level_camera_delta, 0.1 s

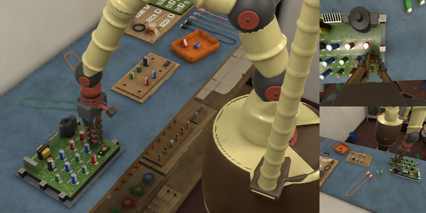R -200 1147 1058, 0 100 1, 54 0 84, 16. Camera 1961, 1 69 73, 100 -1 0

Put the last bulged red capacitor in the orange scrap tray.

R500479501500500500484
